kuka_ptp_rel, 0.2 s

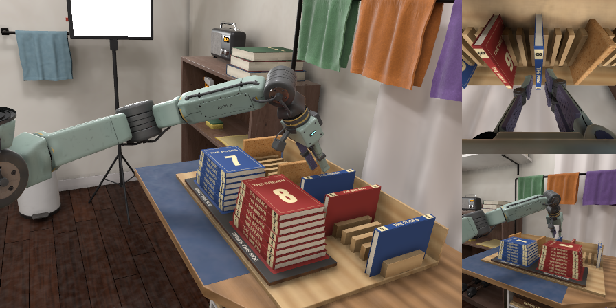R joints -33 91 70 79 -63 -84 -42, 949 -46 163, 58 1 -82, 0 100 1, 23. Torso joints 603. Base. Camera 339 -748 526, 42 83 -36, 90 -43 5

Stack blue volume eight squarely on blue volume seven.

PTP_REL {A1 0.64, A2 -0.79, A3 0.48, A4 -1.36, A5 0.77, A6 1.05, A7 0.61}
